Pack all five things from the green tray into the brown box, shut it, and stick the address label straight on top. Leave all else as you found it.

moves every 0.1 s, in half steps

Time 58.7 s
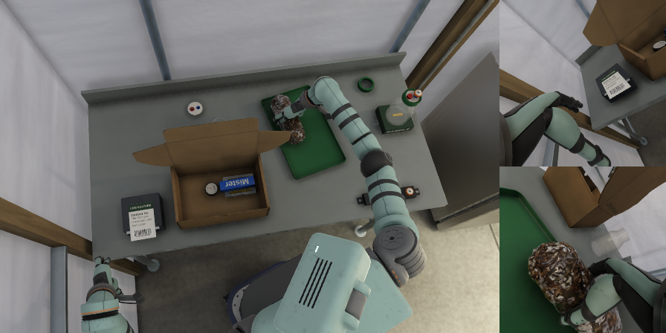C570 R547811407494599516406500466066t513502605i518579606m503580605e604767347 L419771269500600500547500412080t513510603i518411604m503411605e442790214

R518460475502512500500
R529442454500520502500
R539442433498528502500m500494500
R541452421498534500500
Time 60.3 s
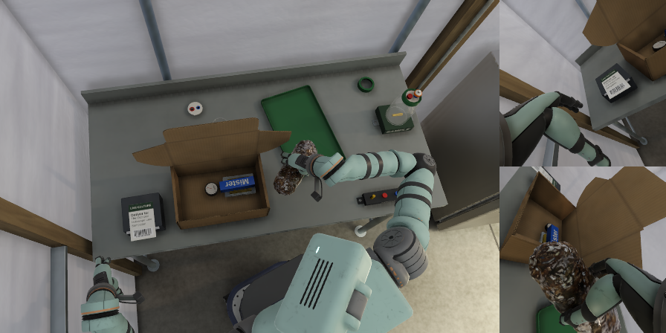C570 R544780349510598514418500558066t513502605i517579605m503580605e628759344 L419771269500600500547500412080t513510603i518411604m503411605e443790214

R409464456500532500500e358458562
R405470465500532502500
R402476473500532502500
R400486479500534502500
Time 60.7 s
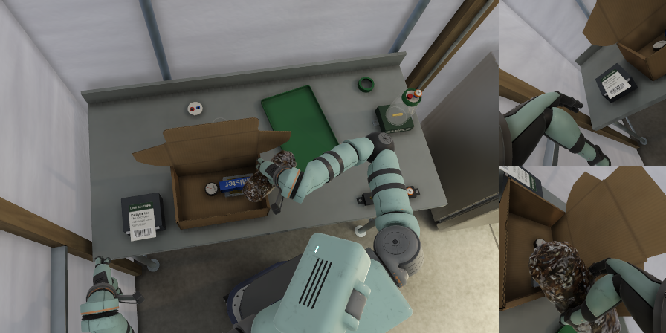C570 R522775341514598512435501576066t513502605i517579605m503580605e596747353 L419771269500600500547500412080t513510603i518411604m503411605e443790214

R400498481500534502500e371460493
R403512483500534502500e380478478
R407528483500536504500e389482468
R425530485500530504500e414478468
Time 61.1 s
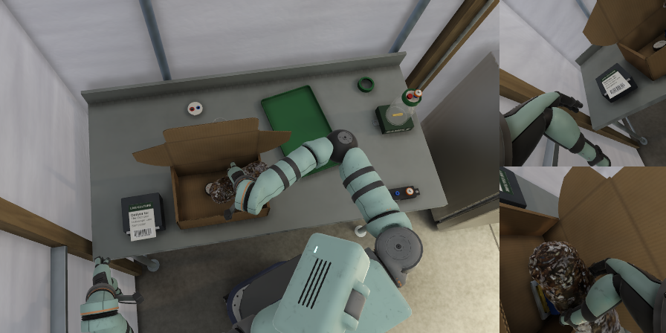C570 R500779337517598508457500590066t513502605i517579605m503580605e568739349 L419771269500600500547500412080t513510603i518411604m503411605e442790214

R463514493500516504500e459488483
Re492500497
Rt499521499
hold
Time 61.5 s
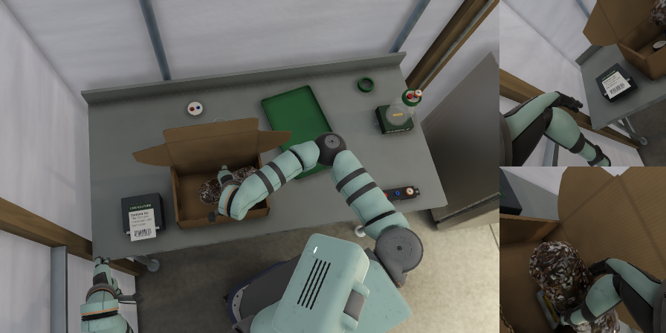C570 R495781336516598507464499593066t513502605i517579605m503580605e563737347 L419771269500600500547500412080t513510603i518411604m503411605e442790214

hold
R473528488500512500500
R448562478500524500500
R448578476500526500500
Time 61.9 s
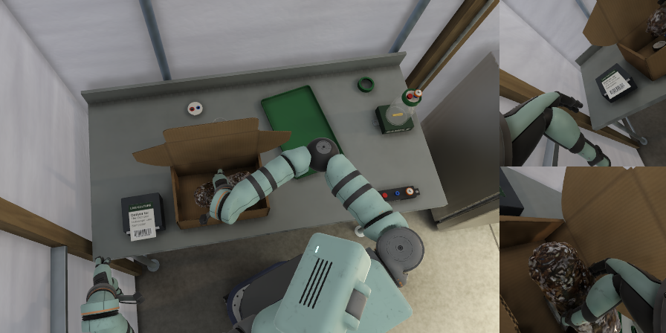C570 R490789334517598505472500596066t512501605i517579605m503580605e555740342 L419771269500600500547500412080t513510603i518411604m503411605e443790214

R460582479500522502500e452558451
R479570483500514502500
R491554489500508502500
R498544494t502521500
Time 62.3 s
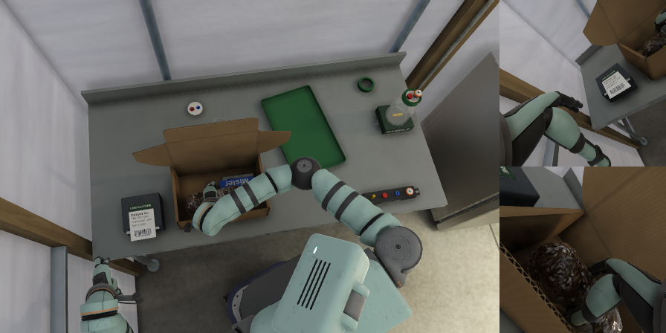C570 R483805330518598503484500599066t512501605i517579605m503580605e548750334 L419771269500600500547500412080t513510603i518411604m503411605e443790214

R500536496
R502518498
R502502498
hold
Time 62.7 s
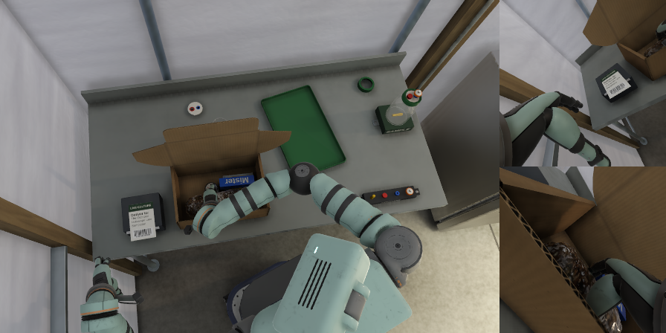C570 R483811330518598503484500599066t513501605i517579605m503580605e548754332 L419771269500600500547500412080t513510603i518411604m503411605e443790214

hold
Rt500516500i500488501m500496500 L500494522505498510500t500498501i500502501m500503500
Rt500505500i500496500m500499500 L495492546511498519500t500492501i500508501m500508500
Rt500499500i500501500m500501500 L492492559514498525500t500489501i500511501m500512500
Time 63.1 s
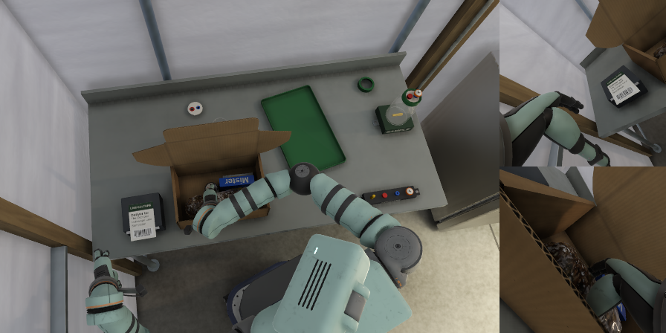C570 R483811330517598503484500599067t513500605i518579605m503580605e548754332 L417771276491599505547509412077t513506604i518416606m503415605e445792221

Rt500499500i500501500m500501500 L492494561514496527500t500487500i500512500m500512500
R504492500t500499500i500502500m500502500 L492494561514496529500t500488500i500511500m500512500e560530582
R504486500t500499500i500502500m500503500 L492492563514496529500t500488500i500511500m500512500e568526581
R504458502 L493492565516496529500t500486500i500512500m500512500e580520581
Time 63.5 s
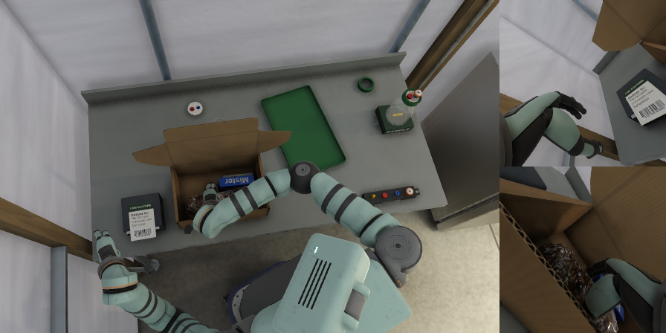C570 R483808330517598503484500599072t513498605i518582605m503583605e548753333 L414770290470594515546528416048t513491605i518431606m503430605e457799239

R504426506500502502500t500499501 L490492563516496529500t500488500i500511500m500512500
R509410519502502506500t500499500i500501500 L490494563514496529500t500495500i500502500m500501500e578510555
R516406531505500512500t500498500i500501500 L492494563514496529500t501486497i500509498m500504499e556510526
R522404525507498518500i500501500 L493494565516496529500t500498500i500503500m500503500e532510504
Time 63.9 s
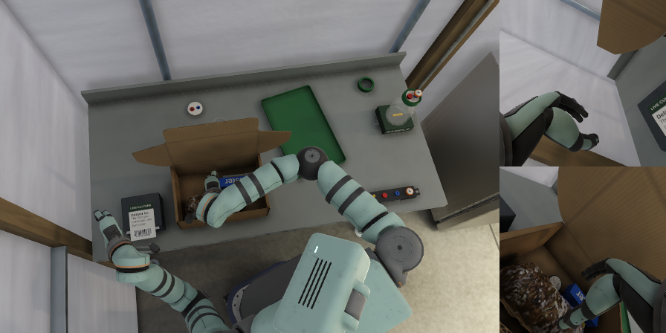C570 R485789335510599506485496599075t513496605i518583605m503584605e551742339 L411769305451584523540546421027t513478604i518440605m503437605e472801250

R525402510510498521500i500501500 L491494565516496529500t500493499i500507499m500505499e517510491
R520414503507500518500t500499500e528430522 L490494563516496529500t501486496i500512497m500508498e507506485
R514434503505500510500e519436513 L490494561516498527500t500503500i500499500m500501500e499504486
R508462501502500504500 L488496561516498527500m500499501e491502489
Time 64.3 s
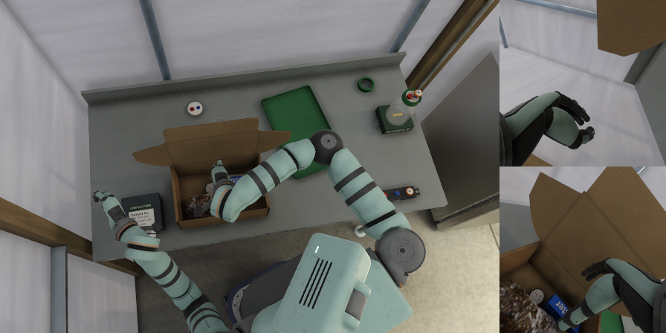C570 R488773336499599511485489598077t513495605i518584605m503584605e557728344 L407768319434569530531562428016t513473603i518446604m503443604e474802248

L488498559514498527500i500492502e498500498
L491498549512498523500e509498509
L497498538509498517500t500502501m500499500
L499498520
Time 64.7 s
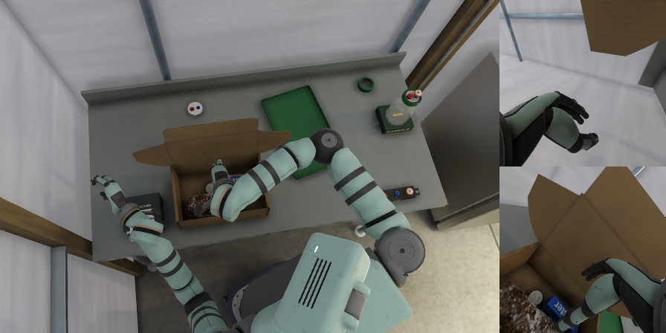C570 R488772337499599510485490598077t513495605i518584605m503584605e558727344 L405767330424556533522571433027t513481604i518440605m503441605e475802250

L502496504
hold
hold
hold
hold
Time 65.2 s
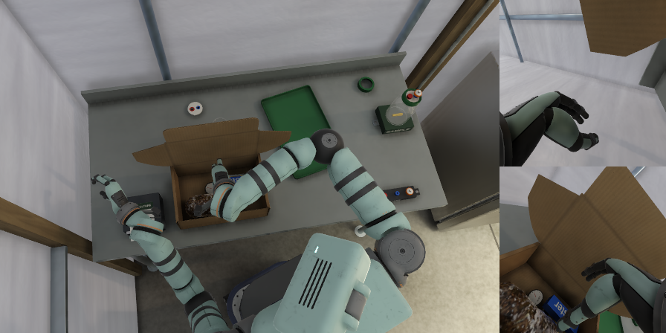C570 R488772337499599510485489598077t513495605i518584605m503584605e558727344 L405767330424555533522571433028t513481605i518440605m503440605e475802250

L504494498
hold
L504494498
hold
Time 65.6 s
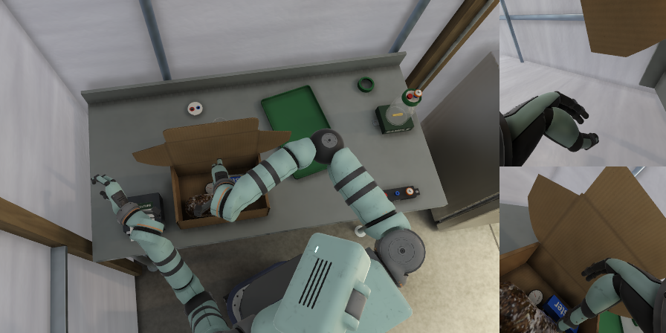C570 R488772337499599510485490598077t513495605i518584605m503584605e558727344 L405767330424555533522571433028t513481605i518440605m503440605e475802250

hold
hold
B495505494
B487514484
R501494492 L501494492502500500500 B477524473
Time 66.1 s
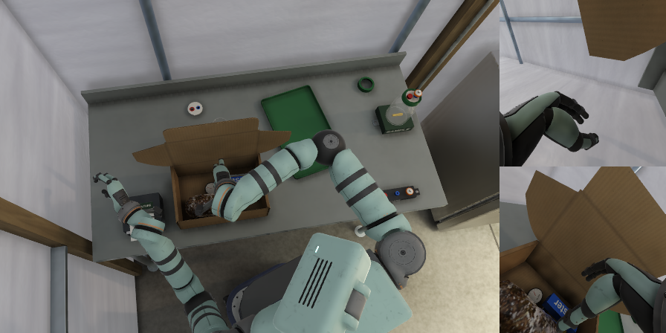C570 R489773336499600510487490599077t513495605i518584605m503584605e559726341 L407767331424556535521571432028t513481605i518440605m503440605e475802248

L497494486 B469533464
B464539457
B462542454
B462542453
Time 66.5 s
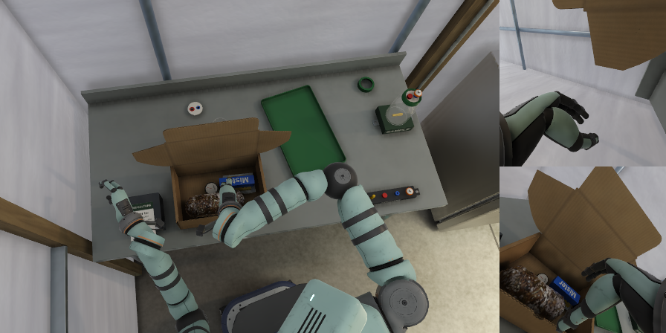C570 R494772320500599511499489599077t513495605i518584605m503584605e564726318 L411766325430555545512571431028t513481605i518440605m503440605e469802237

B465539457
B469534463
B476525472
B486515483
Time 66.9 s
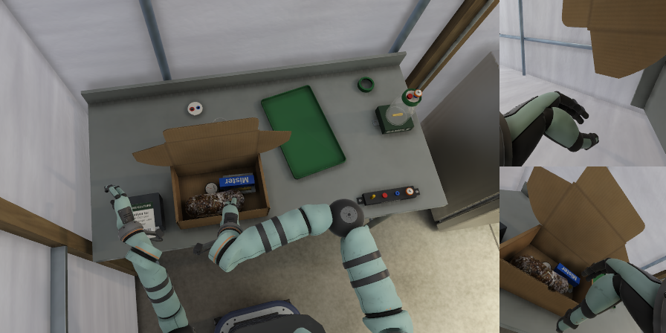C570 R496772307502599511511489599077t513495605i518584605m503584605e566727297 L414767322435555553504571430028t513481605i518440605m503440605e462802228

hold
hold
hold
hold
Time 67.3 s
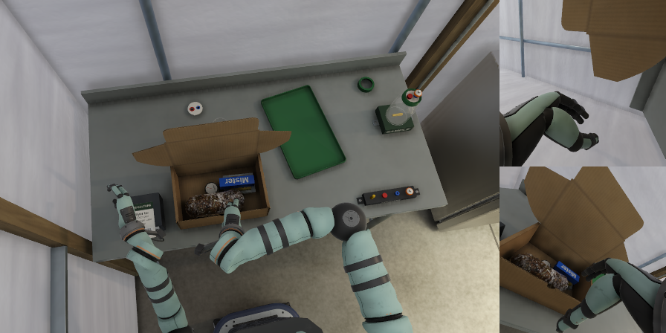C570 R497773308501600510512490599077t513495605i518584605m503584605e566727296 L416767324436556553503571430028t513481605i518440605m503440605e461802228

hold
hold
hold
hold
